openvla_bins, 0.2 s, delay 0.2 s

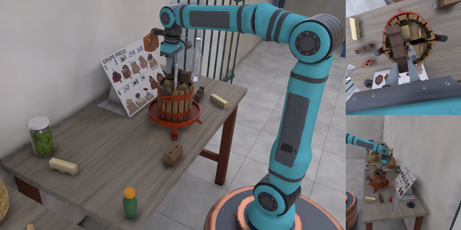R -8 -194 1376, -4 83 55, -49 47 -74, 23. Camera 837, 4 -84 -55

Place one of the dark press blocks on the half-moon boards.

128 131 131 128 128 128 0
